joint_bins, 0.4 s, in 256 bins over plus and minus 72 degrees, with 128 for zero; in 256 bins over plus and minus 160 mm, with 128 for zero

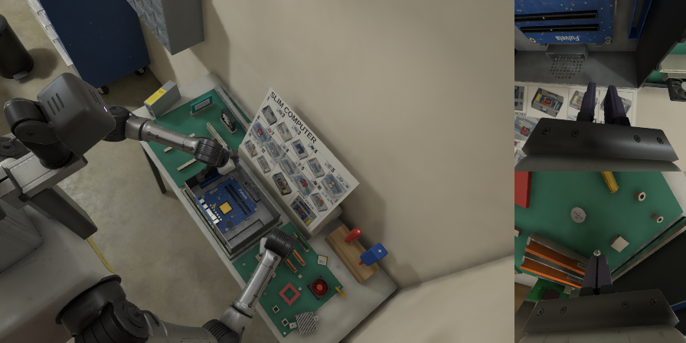R joints 17 23 -18 94 31 -101 -24, 485 -272 48, 2 7 -100, -69 72 4, 1. L joints 50 22 -70 92 32 -70 46, 579 38 123, 48 -18 -86, 33 94 -1, 17. Torso joints 465. Base. Camera 192 -389 1254, 34 28 -90, 75 -66 8

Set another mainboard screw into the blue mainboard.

120 117 151 137 131 122 167 0 136 127 123 137 152 140 91 46 128 128 128 128
